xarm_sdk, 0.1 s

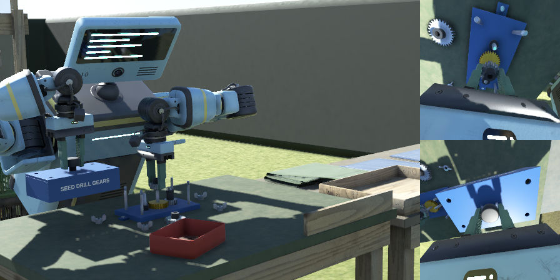R 386 -274 179, -1 1 -100, 0 -100 -1, 35. L 379 -5 82, 0 1 -100, -100 0 0, 34. Base. Camera 1895 -1137 490, -74 65 -15, 66 75 -2
right.set_servo_cartesian([386.4, -273.5, 179.0, -179.2, 0.7, -0.2])
right.set_gripper_position(271)
left.set_servo_cartesian([379.3, -4.8, 82.0, -179.9, 0.3, -90.3])
left.set_gripper_position(262)
base.move(0.0, 0.0, 0.0)

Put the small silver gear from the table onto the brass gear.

right.set_servo_cartesian([385.9, -273.4, 181.5, -179.2, 0.6, -0.2])
right.set_gripper_position(194)
left.set_servo_cartesian([378.7, -4.9, 80.4, -179.9, 0.3, -90.3])
left.set_gripper_position(0)
